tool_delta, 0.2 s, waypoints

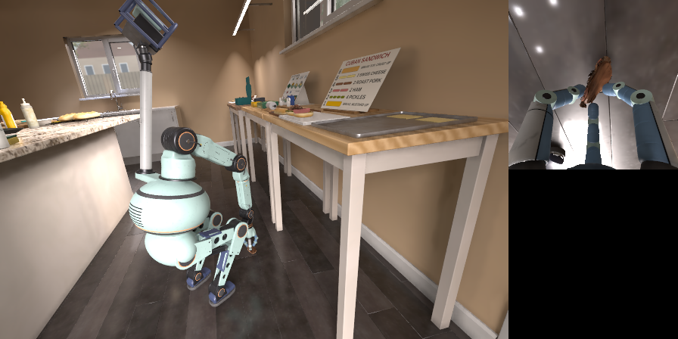R -113 970 1271, 0 100 0, 90 0 -45, 29, tips 0 -21 146, 21 12 146, -19 11 145. Base. Camera 1028, -3 32 95, 100 9 0

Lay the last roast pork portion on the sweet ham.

R500500500500500500507t500495501i501500501m497501501 B500500500
